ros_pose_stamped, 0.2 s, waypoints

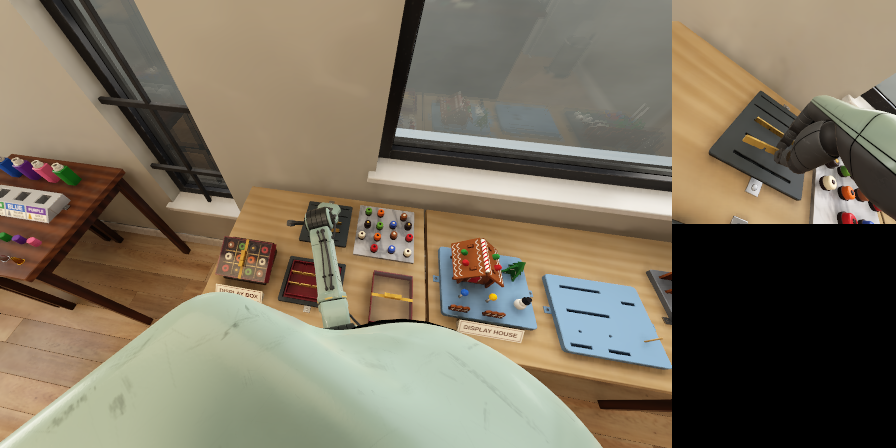R 453 467 61, 1 0 -100, 84 54 1, 0, tips 20 47 148, 22 65 150, 8 53 81, -14 49 73. Base. Head 44 56. Camera 81 50 915, 40 39 -83, 69 -72 0
pose: {position: {x: 0.4529, y: 0.4671, z: 0.0605}, orientation: {x: 0.482, y: 0.876, z: 0.003, w: 0.001}}
gripper: {position: 0.0000}
thumb: {thumb_x: 0.0196, thumb_y: 0.0473, thumb_z: 0.1483}
index: {index_x: 0.0220, index_y: 0.0648, index_z: 0.1503}
middle: {middle_x: 0.0082, middle_y: 0.0525, middle_z: 0.0813}
ring: {ring_x: -0.0137, ring_y: 0.0489, ring_z: 0.0726}
base: {forward: 0.0000, left: 0.0000, turn_left: 0.000}
head: {pan: 0.767, tilt: 0.979}

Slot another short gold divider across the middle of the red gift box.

pose: {position: {x: 0.4351, y: 0.4555, z: 0.0644}, orientation: {x: 0.412, y: 0.911, z: 0.003, w: 0.001}}
thumb: {thumb_x: 0.0203, thumb_y: 0.0542, thumb_z: 0.1462}
index: {index_x: 0.0228, index_y: 0.0585, index_z: 0.1479}
middle: {middle_x: 0.0082, middle_y: 0.0525, middle_z: 0.0773}
ring: {ring_x: -0.0137, ring_y: 0.0499, ring_z: 0.0696}
head: {pan: 0.764, tilt: 0.979}
